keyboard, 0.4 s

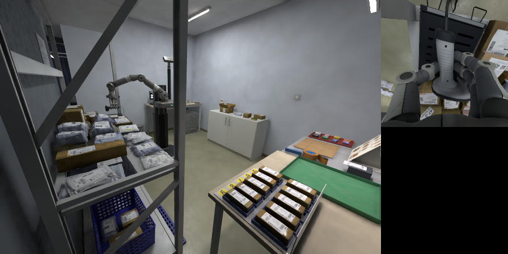R -1046 354 1869, -3 100 -8, 68 -3 -73, 28, tips 0 -22 173, 30 26 179, 0 29 180, -30 51 180. Base. Camera 1434, 1 31 95, 100 -3 0

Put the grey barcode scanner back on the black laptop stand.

> a17 f62 w30 x15
